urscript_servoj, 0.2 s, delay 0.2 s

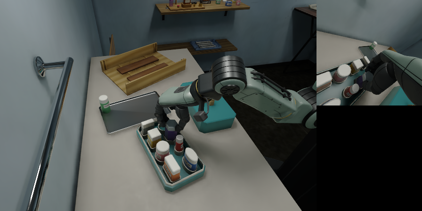R joints -1 14 109 -27 -94 37, 625 -71 90, 1 -3 -100, 71 -71 2, 29, tips 19 30 148, 31 78 150, 8 79 150, -13 51 67. Torso joints 634. Base. Camera 739 336 553, -13 -73 -67, -99 17 0
servoj([-0.0185, 0.2466, 1.8974, -0.4718, -1.6411, 0.6400])
rq_move(190)
set_thumb([0.019, 0.030, 0.148])
set_index([0.031, 0.078, 0.150])
set_middle([0.008, 0.079, 0.150])
set_ring([-0.013, 0.051, 0.067])
set_torso([0.634])
set_base([0.000, 0.000, 0.0000])

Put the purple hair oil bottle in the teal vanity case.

servoj([-0.0170, 0.2263, 1.8587, -0.4685, -1.5890, 0.6649])
rq_move(222)
set_thumb([0.023, 0.056, 0.141])
set_index([0.029, 0.065, 0.145])
set_middle([0.008, 0.068, 0.145])
set_ring([-0.013, 0.050, 0.068])
